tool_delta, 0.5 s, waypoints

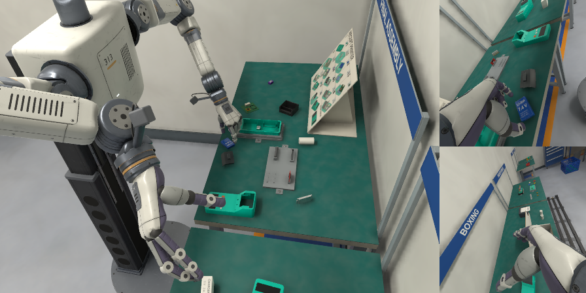R -62 459 299, 81 56 -15, -33 23 -92, 96, tips 15 -12 123, 21 106 124, 4 106 125, -13 107 122, -28 104 102. L -47 919 1059, 0 100 0, -57 0 82, 43, tips 15 -7 124, 15 -87 126, 6 -43 74, -10 -40 66, -22 -39 60. Camera 961, -6 68 73, 100 9 0

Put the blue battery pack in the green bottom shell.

R500500500 L500500519500500500499t500500500i499500499m500500500l500500500
